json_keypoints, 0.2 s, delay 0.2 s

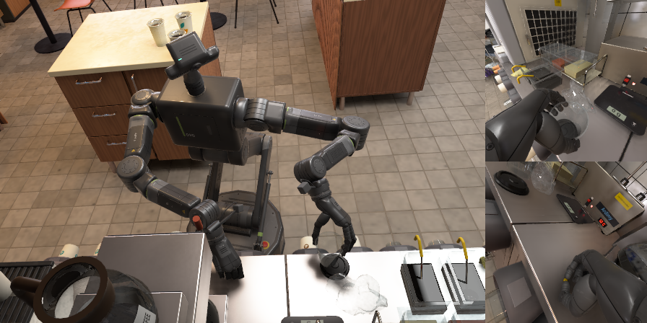R 532 246 -5, 0 0 -100, 71 71 0, 0, tips 18 36 105, 19 56 106, 6 43 72, -10 40 64, -21 39 57. L 460 524 119, 56 -11 -82, -20 -98 0, 65, tips 15 -7 124, 21 -88 125, 4 -85 125, -12 -81 121, -28 -83 109. Camera 1057 552 1071, -65 -27 -71, -27 96 -12
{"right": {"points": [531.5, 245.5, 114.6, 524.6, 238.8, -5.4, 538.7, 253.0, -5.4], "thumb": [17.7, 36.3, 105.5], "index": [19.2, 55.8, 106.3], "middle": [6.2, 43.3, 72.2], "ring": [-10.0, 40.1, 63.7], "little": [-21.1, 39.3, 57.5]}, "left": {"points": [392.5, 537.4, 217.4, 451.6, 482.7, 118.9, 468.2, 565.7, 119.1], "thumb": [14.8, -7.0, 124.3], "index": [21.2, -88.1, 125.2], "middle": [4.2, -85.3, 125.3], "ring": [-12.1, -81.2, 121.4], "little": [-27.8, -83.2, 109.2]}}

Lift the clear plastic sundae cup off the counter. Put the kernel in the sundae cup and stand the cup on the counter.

{"right": {"points": [530.9, 245.7, 112.7, 523.8, 238.6, -7.3, 537.9, 252.8, -7.4], "thumb": [18.1, 38.3, 104.6], "index": [19.8, 53.0, 106.6], "middle": [6.2, 43.3, 67.5], "ring": [-9.9, 39.9, 59.2], "little": [-20.9, 39.1, 54.0]}, "left": {"points": [415.9, 495.2, 217.5, 458.6, 431.3, 118.9, 492.8, 492.5, 119.0], "thumb": [14.9, -13.8, 124.3], "index": [21.2, -83.4, 125.3], "middle": [4.2, -82.7, 124.5], "ring": [-12.1, -81.0, 121.4], "little": [-27.8, -83.3, 109.2]}}
